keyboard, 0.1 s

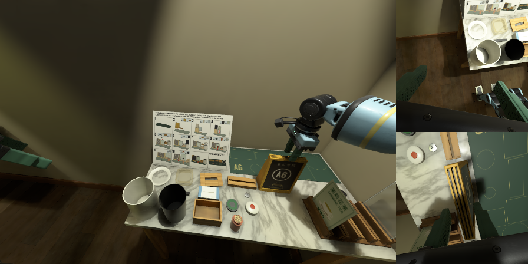R 367 414 385, 0 100 0, 11 0 99, 37. L -388 239 224, 19 91 37, 89 -1 -45, 110. Base. Camera 632, 0 62 79, 100 0 0

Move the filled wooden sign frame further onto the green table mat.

R> f5
